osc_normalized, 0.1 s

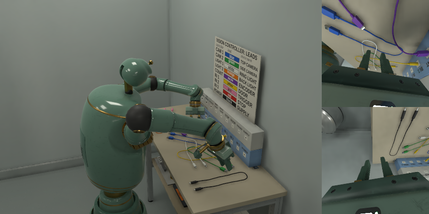R 409 -429 1017, 41 10 -90, -24 97 0, 31. L 516 164 881, -16 -40 -90, 92 -39 1, 28. Base. Camera -135 -1414 1766, 25 88 -40, 96 -28 -3

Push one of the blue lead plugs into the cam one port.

[0.000, 0.000, 0.000, 0.000, 0.000, 0.000, 0.44, -0.044, 0.041, -0.003, 0.003, 0.000, -0.212, 0.48, 0.000, 0.000, 0.000]
